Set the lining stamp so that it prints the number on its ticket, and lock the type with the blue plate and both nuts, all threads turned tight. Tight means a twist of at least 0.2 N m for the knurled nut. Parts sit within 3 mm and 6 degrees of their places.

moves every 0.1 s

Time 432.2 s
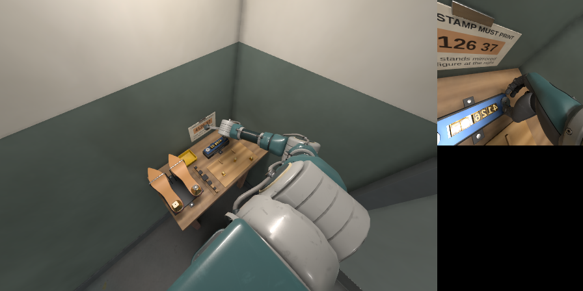C555 R508678389500600501513499599030t515525624i524570625m507570625r490541564l479540557e567605313 E458555

Rt501493500i500502500l500500502
Rt499500500
hold
Rl500500501
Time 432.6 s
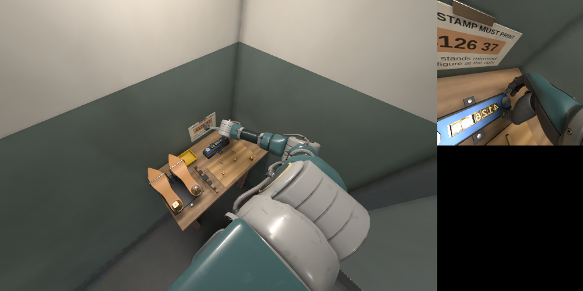C555 R508679389500600501513499599036t515521624i524572625m507572626r490540566l479540559e567605313 E458555

Rt500501500
Rt500501500l500499501
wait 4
R500500499499500500500
hold
hold
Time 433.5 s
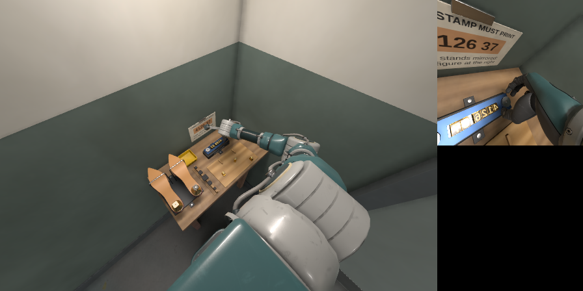C555 R508679389500600500513500599035t515522624i524572625m507572626r490540566l478539560e567605313 E458555

R500499498
hold
R501499498500499499500
R500500498500485499500
R500502498500467500500
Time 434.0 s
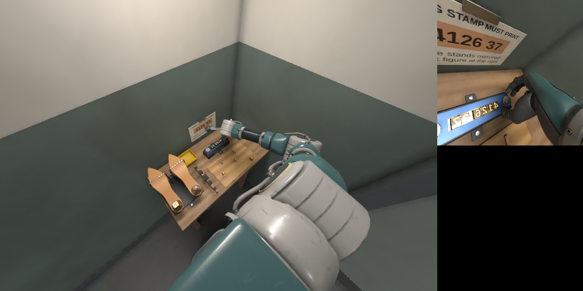C555 R508679389501600500499500600035t515522624i524572625m507572626r490540566l478539560e569604314 E458555

R501502497500457500500
R501501497500455500500
R499498499500461500500
R500498500500470501500
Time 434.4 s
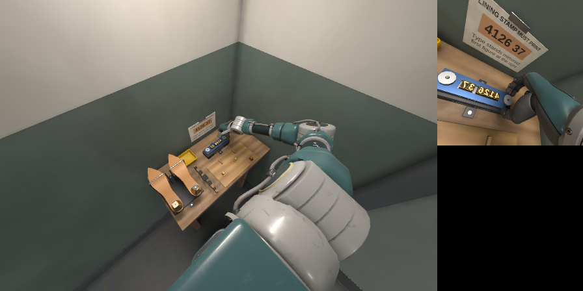C555 R507680388501600500444501583035t515522624i524572625m507572626r490540566l478539560e574592318 E458555

R500498499500477501500
R501498499501479500500
R501498498501478500500
R500499498500478500500
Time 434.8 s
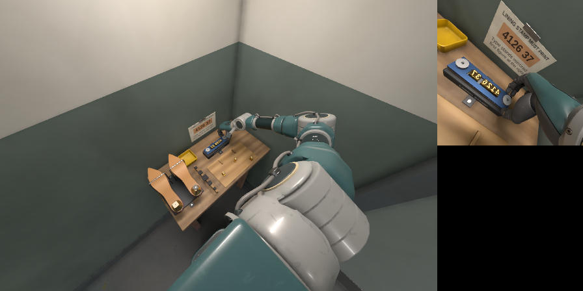C555 R508680388501600500421500562035t515522624i524572625m507572626r490540566l478539560e574586322 E458555

R498499498500477500500
R497498498500476500500e490521495
R498498497500478500500
R500500496500486500500
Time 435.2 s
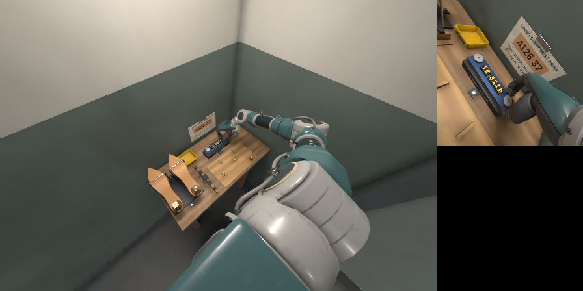C555 R508680388500600500406500535035t515522624i524572625m507572626r490540566l478539560e570592321 E458555

R500500498
hold
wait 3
Rt500503500i500497500m500497500
Rt500505500i500495500m500494500
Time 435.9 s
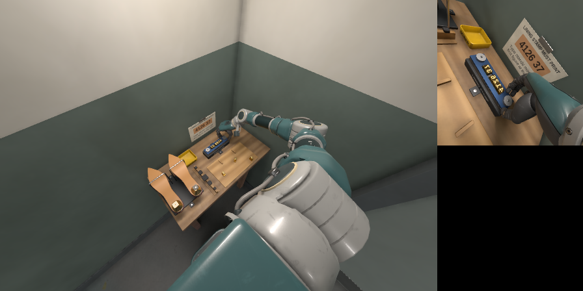C555 R508680388500600500406500533034t515522624i524571625m507571626r490540566l478539560e570593321 E458555

Rt500505500i500495500
Rt500505500i500495500m500494500
Rt500504500i500495500m500494500
Rt500504500i500495500m500494500
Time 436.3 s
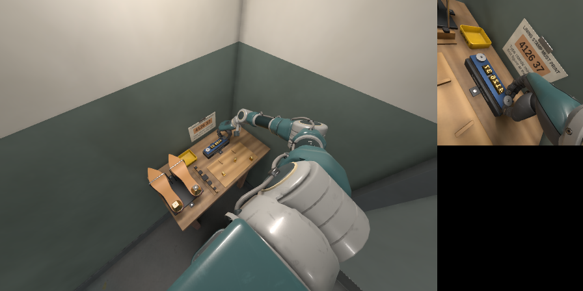C555 R508680388500600500406500533021t515528625i524565625m507564626r490540566l478539560e570593321 E458555

Rt499500500i500495500m500500499
R500499498i500495500
Rt500508498i499497499m499494498
Rt502517495i498494497m499489497r500501498l501501498
Rt502521493i498492496m499488496r500500497
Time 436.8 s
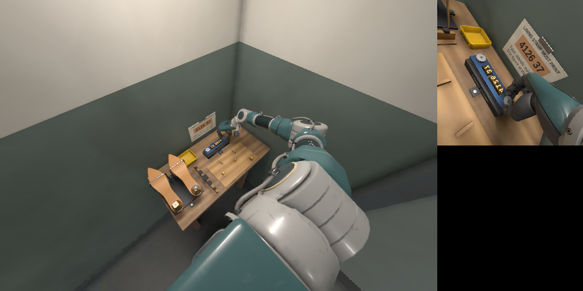C555 R508680388500600500406500533018t515530624i524561625m506563626r490540565l478539559e570593321 E458555

Rt502520494r500500497l501501497
Rt502520493i499491497m500488495r500500497
Rt502523492i499490497m500487494r500500497l500500498
Rt502525491i498489497m499485494r500500497l500500498
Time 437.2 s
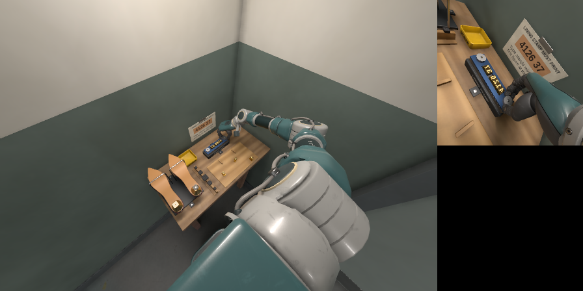C555 R508680388500600500406500533016t515531624i524561625m507563626r490540561l479540556e570593321 E458555

R500499499500501500500i498489496r500500497l500500498
R500498499500506501500l500501498
R500499499500511501500t503526490i498489496r500501497l500501498
R500499499500514500500
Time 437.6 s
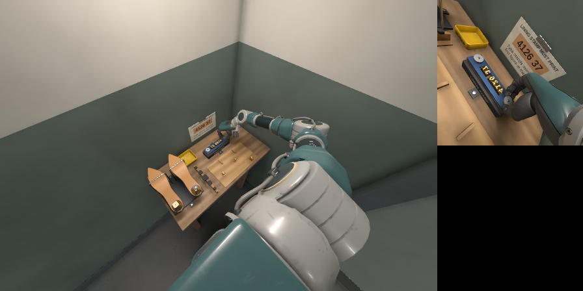C555 R507680388500600500408500540016t515530624i524560625m506563626r490541558l478541553e571592321 E458555

R500498499500515500500l500501498
R500499499500513500500m500485493r499501499
R500499499500510500500
R501499500500509499500
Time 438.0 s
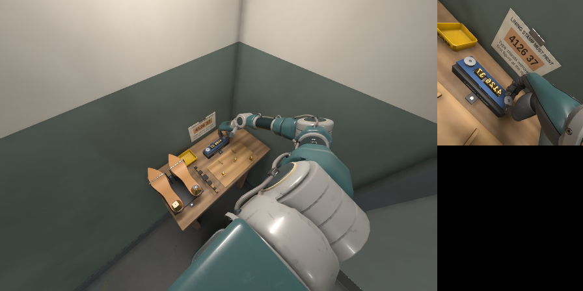C555 R507680388500600500417500556015t512531624i524560625m506563626r490542556l478542551e573589321 E458555

R501499500500509500500t507526490i497489496r500501499
R501499500500509500500
R501498500500508500500
R501499500500507499500t509526490i497489496r500501500
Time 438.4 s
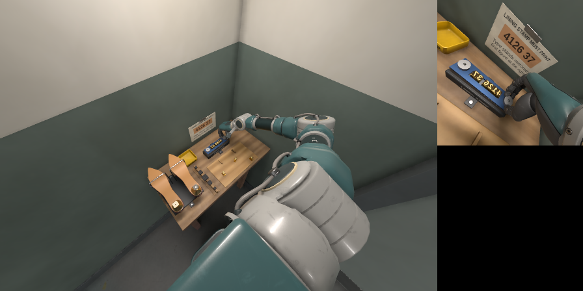C555 R508680388500600500424500565015t511531624i524560625m506563626r490542556l478542551e574588322 E458555

R501499500501505499500
R501499500501504500500t511526490
R501499500500503500500
R502498500500504500500t512527490
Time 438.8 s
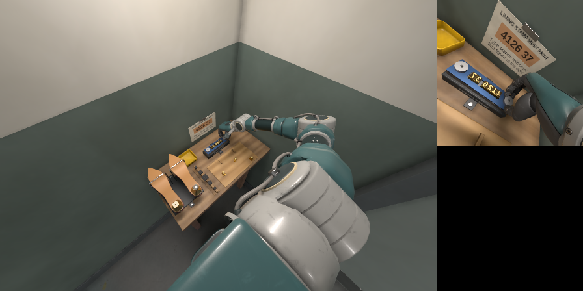C555 R507680388500600500427500569015t510531624i524560625m506563626r490543556l478542551e574588322 E458555

hold
R501499500500504499500t513527490m499484493
R501499500500504499500
R502499500500504500500t514527489
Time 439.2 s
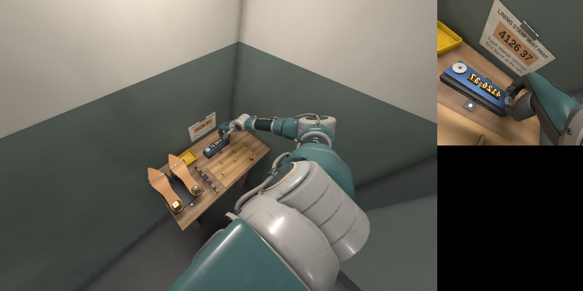C555 R507680388500600500430500572015t510531624i524559625m506563626r490543556l478542551e574588321 E458555

R502499500500504500500
R500499498500500500500
Rt515527489i497488495
hold
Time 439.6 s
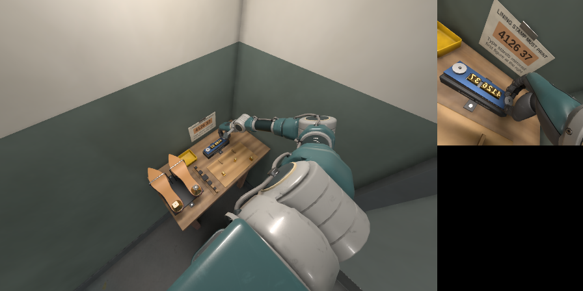C555 R507680388499600500430500572015t511531624i524560625m505563626r490543556l478542551e574588321 E458555

hold
hold
hold
hold
Rt515527489
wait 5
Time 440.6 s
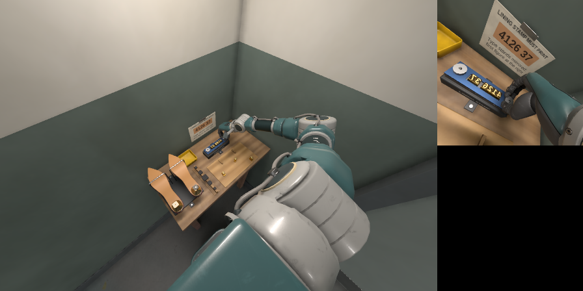C555 R507680388499600500430500572006t526539622i523557624m505563626r490543556l478542551e574588321 E458555

Rt493518493i498491497
Ri499491497
Rt491508497m500487494
Rm500486494
R500499497500500500500t491509497i498490497 B500500500
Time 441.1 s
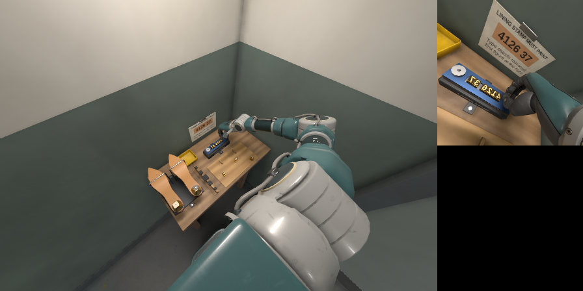C555 R507680388499600500431499572000t528549618i524556624m505560625r490543556l478542551e575588320 E458555

Rt491509496m500485493
R501499497t491510495i498489496
Rt491511495m500485493
R499499498500500500500
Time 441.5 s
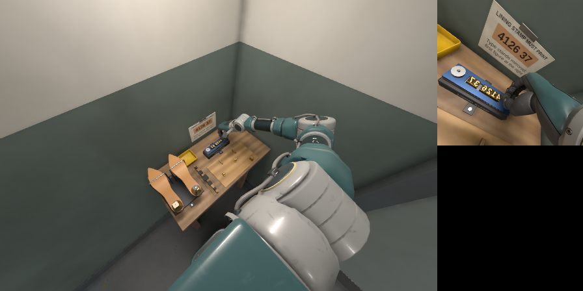C555 R506680388499600500431499572000t527548619i524556624m505558626r490543556l478542551e574588321 E458555

hold
R500499497t492512495i498489496
Rt492512494i498490496
R499499498m501486493
hold
